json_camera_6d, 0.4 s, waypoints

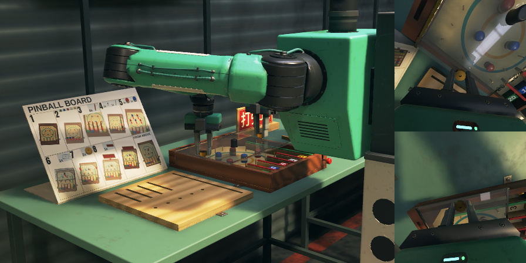R 230 5 1935, 2 97 24, 69 16 -70, 27. L 21 62 1719, 2 97 23, 97 4 -23, 25. Base. Camera 519, -2 -97 -23
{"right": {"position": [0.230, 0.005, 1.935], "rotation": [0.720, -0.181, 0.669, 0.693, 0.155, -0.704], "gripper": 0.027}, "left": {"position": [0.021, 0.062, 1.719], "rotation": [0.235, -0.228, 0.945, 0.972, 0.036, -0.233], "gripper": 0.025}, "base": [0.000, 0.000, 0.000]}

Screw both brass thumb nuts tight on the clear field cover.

{"right": {"position": [0.231, 0.003, 1.935], "rotation": [-0.158, -0.228, 0.961, 0.987, -0.056, 0.149], "gripper": 0.042}, "left": {"position": [0.021, 0.061, 1.719], "rotation": [-0.670, -0.153, 0.727, 0.742, -0.168, 0.649], "gripper": 0.036}, "base": [0.000, 0.000, 0.000]}
